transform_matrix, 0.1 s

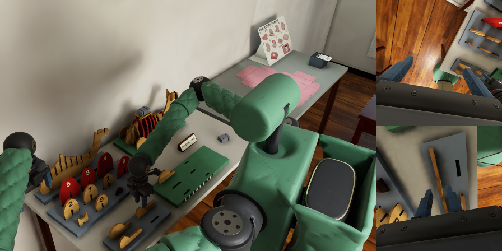R 552 -43 105, 0 0 -100, -98 20 0, 30. L 718 308 383, 0 0 -100, 0 -100 0, 110. Base. Camera -80 812 1296, 36 -72 -59, -88 -47 4
right matrix: -0.196 -0.981 0.001 0.552 -0.981 0.196 -0.002 -0.043 0.002 -0.001 -1.000 0.105; gripper: 0.030
left matrix: 1.000 0.000 -0.002 0.718 0.000 -1.000 0.000 0.308 -0.002 0.000 -1.000 0.383; gripper: 0.110
base: 0.000 0.000 0.000

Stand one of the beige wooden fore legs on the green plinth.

right matrix: -0.196 -0.981 0.000 0.552 -0.981 0.196 -0.004 -0.042 0.004 -0.001 -1.000 0.103
left matrix: 1.000 0.000 -0.002 0.718 0.000 -1.000 0.001 0.308 -0.002 -0.001 -1.000 0.382
